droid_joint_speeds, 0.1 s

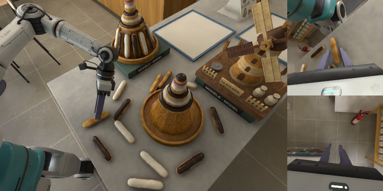R joints 140 43 -122 81 -72 101 88, 503 -364 314, 13 -22 -97, -87 -50 0, 32. L joints 97 79 -114 107 -53 79 -150, 302 282 35, -34 -54 -77, -28 84 -47, 40. Torso joints 375. Base. Camera 514 -5 608, -1 54 -84, 100 -5 -5

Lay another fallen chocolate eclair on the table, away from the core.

[0.00, 0.00, 0.00, 0.00, 0.00, 0.00, 0.00, 0.75, 0.29, 0.08, 0.24, 0.14, -0.06, 0.38, 0.53, 0.69, 0.000, 0.000, 0.000, 0.00]
